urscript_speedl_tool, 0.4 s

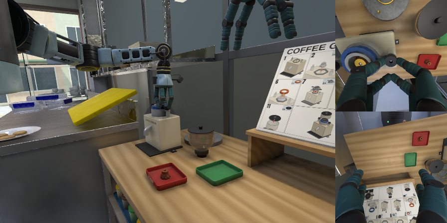R 175 -65 399, 0 100 0, -36 0 93, 112, tips 19 -66 131, 19 66 131, -19 66 131, -19 -66 131. L -26 121 798, -7 100 -3, 39 0 -92, 18, tips 20 17 130, 19 -17 131, -19 -5 127, -19 5 127. Base. Camera 324, -1 18 98, 100 6 0

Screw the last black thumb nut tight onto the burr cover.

speedl(in_tool([0.000, 0.000, 0.000, 0.00, 0.00, 0.00]), a=5) # right
rq_move(0) # right
set_thumb([0.000, 0.000, 0.000]) # right
set_index([0.000, 0.000, 0.000]) # right
set_middle([0.000, 0.000, 0.000]) # right
set_ring([0.000, 0.000, 0.000]) # right
speedl(in_tool([-0.003, 0.004, 0.000, -0.03, -0.01, -0.11]), a=5) # left
rq_move(249) # left
set_thumb([0.000, 0.000, 0.000]) # left
set_index([0.003, -0.004, 0.002]) # left
set_middle([0.000, -0.004, 0.002]) # left
set_ring([0.000, 0.000, 0.000]) # left
set_base([0.000, 0.000, 0.000])
